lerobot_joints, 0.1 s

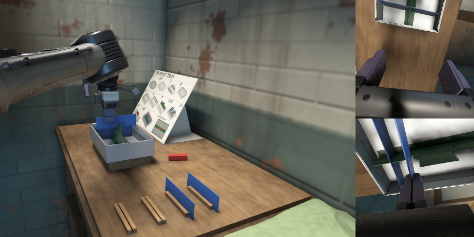R joints 102 -3 -114 54 -66 78 80, 628 49 946, 0 0 -100, -46 -89 0, 1. L joints 90 14 -69 32 92 -104 -97, 701 183 1010, -16 -30 -94, -89 46 0, 94. Torso joints 253. Camera -11 -694 1203, 80 55 -26, 58 -82 3
{"right_j1.pos": 101.6, "right_j2.pos": -3.0, "right_j3.pos": -113.7, "right_j4.pos": 54.2, "right_j5.pos": -66.2, "right_j6.pos": 78.0, "right_j7.pos": 79.5, "right_grip.pos": 1, "left_j1.pos": 89.7, "left_j2.pos": 13.8, "left_j3.pos": -68.6, "left_j4.pos": 31.5, "left_j5.pos": 91.7, "left_j6.pos": -104.2, "left_j7.pos": -97.0, "left_grip.pos": 100, "t1.pos": 253.4}

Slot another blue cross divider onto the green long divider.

{"right_j1.pos": 100.4, "right_j2.pos": -3.0, "right_j3.pos": -114.3, "right_j4.pos": 54.4, "right_j5.pos": -67.1, "right_j6.pos": 76.6, "right_j7.pos": 79.7, "right_grip.pos": 0, "left_j1.pos": 89.8, "left_j2.pos": 13.8, "left_j3.pos": -68.6, "left_j4.pos": 31.5, "left_j5.pos": 91.7, "left_j6.pos": -104.2, "left_j7.pos": -97.0, "left_grip.pos": 100, "t1.pos": 253.3}
